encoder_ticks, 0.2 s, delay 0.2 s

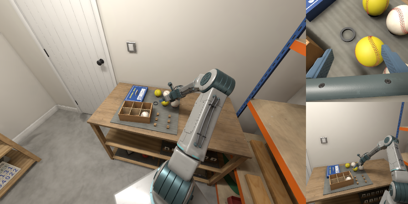R joints 65 50 34 98 -140 -14 -93, 615 -327 114, 67 11 -74, 15 -99 0, 85. Torso joints 520. Base. Head -28 42. Camera -3 110 758, 66 -34 -67, -47 -89 0
2783,2616,2432,3166,452,1885,991,85,520,0,0,2048,1733,2528

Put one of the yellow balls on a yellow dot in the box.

2761,2632,2387,3107,460,1838,985,85,519,0,0,2048,1733,2528
